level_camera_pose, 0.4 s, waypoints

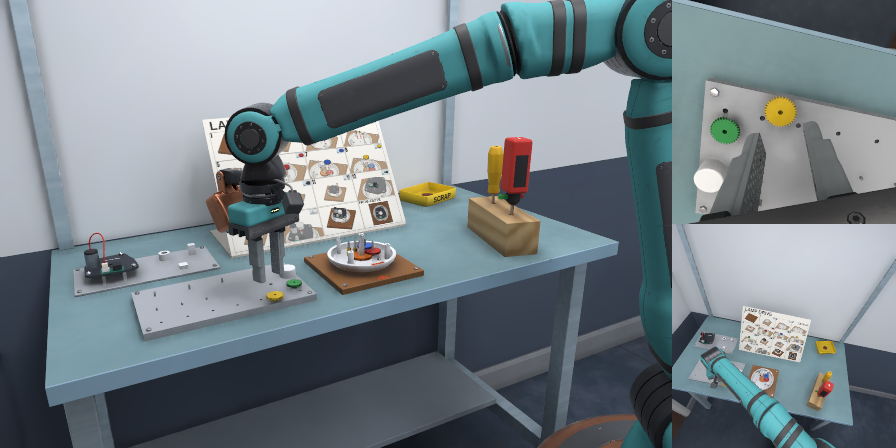R -119 347 808, 0 100 0, -62 0 -78, 31. Base. Camera 410, -1 32 95, 100 3 0
R470587452500600500438500422031 B500500500

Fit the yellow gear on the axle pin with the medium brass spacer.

R470595452
